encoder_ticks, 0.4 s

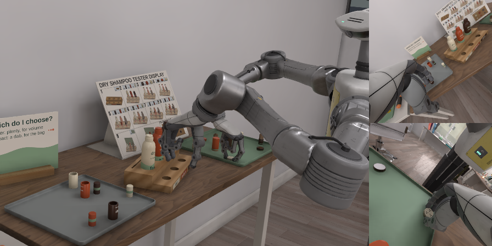R joints 72 66 -80 116 122 -83 -105, 457 -253 860, 0 0 -100, -95 30 0, 22, tips 16 32 134, 26 70 135, 7 71 135, -11 44 67. L joints 16 89 -2 140 78 -69 38, 497 352 1052, 0 0 -100, -94 34 0, 57, tips 13 -14 134, 26 -87 135, 7 -87 135, -11 -43 71. Torso joints 679. Base. Camera 213 1503 1497, 23 -93 -28, -96 -26 7
2869,2802,1135,3365,3435,1100,858,22,16,32,134,26,70,135,7,71,135,-11,44,67,2234,3061,2030,3641,2936,1262,2485,57,13,-14,134,26,-87,135,7,-87,135,-11,-43,71,679,0,0,2048

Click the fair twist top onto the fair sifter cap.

2929,2821,1143,3370,3499,1092,898,7,17,48,129,24,62,133,6,62,132,-11,45,63,2241,3066,2034,3640,2947,1259,2486,57,13,-14,134,26,-87,135,7,-87,135,-11,-43,71,674,0,0,2048
